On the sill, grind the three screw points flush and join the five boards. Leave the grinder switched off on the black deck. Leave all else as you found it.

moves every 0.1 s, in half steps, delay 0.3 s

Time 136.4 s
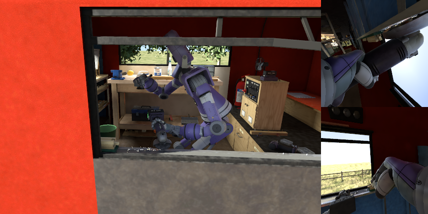C516 R463570640527554420442443442000t521544580i518548625m506543574r490540566e508602733 L494608561473414457592463516000t518459617i523432622m504470596r492469595e593619560

hold
hold
hold
hold
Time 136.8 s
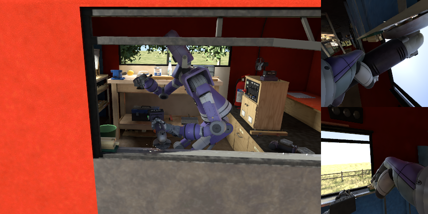C516 R463570640527554420442443442000t521544580i518548625m506543574r490540566e508602733 L494608561473414457592463516000t518459617i523432622m504470596r492469595e593619560

hold
hold
hold
hold
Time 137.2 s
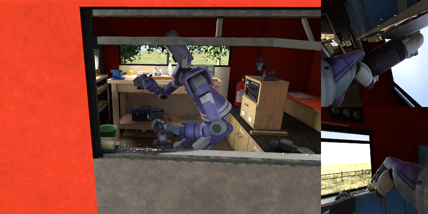C516 R463570640527554420442443442000t521544580i518548625m506543574r490540566e508602733 L494608561473414457592463516000t518459617i523432622m504470596r492469595e593619560

hold
hold
hold
hold
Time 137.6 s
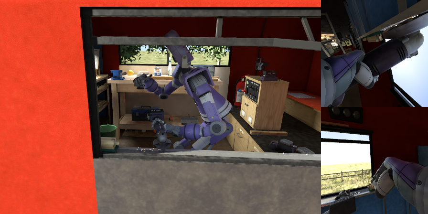C516 R463570640527554420442443442000t521544580i518548625m506543574r490540566e508602733 L494608561473414457592463516000t518459617i523432622m504470596r492469595e593619560

L499490497
hold
hold
L500490500
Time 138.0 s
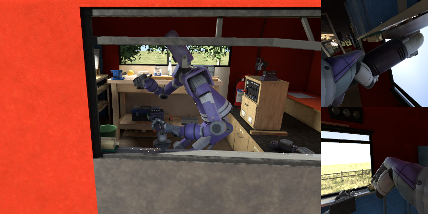C516 R463570640527554420442443442000t521544580i518548625m506543574r490540566e508602733 L494608561473414457592463516000t518459617i523432622m504470596r492469595e593619560

hold
hold
hold
L499490497
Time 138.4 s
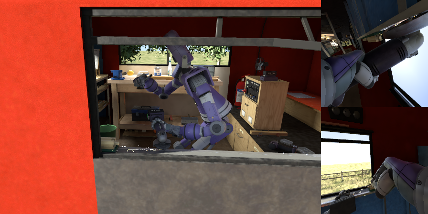C516 R463570640527554420442443442000t521544580i518548625m506543574r490540566e508602733 L494608561473414457592463516000t518459617i523432622m504470596r492469595e593619560

hold
hold
hold
L498488499
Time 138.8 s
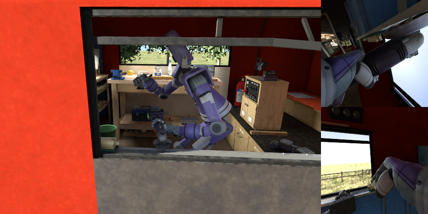C516 R463570640527554420442443442000t521544580i518548625m506543574r490540566e508602733 L494608561473414457592463516000t518459617i523432622m504470596r492469595e593619560

hold
hold
L500490500
hold
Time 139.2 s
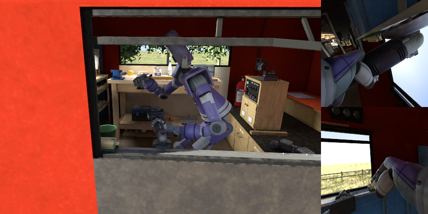C516 R463570640527554420442443442000t521544580i518548625m506543574r490540566e508602733 L494608561473414457592463516000t518459617i523432622m504470596r492469595e593619560

hold
hold
hold
hold
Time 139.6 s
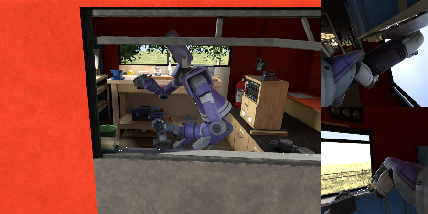C516 R463570640527554420442443442000t521544580i518548625m506543574r490540566e508602733 L494608561473414457592463516000t518459617i523432622m504470596r492469595e593619561

hold
hold
hold
hold
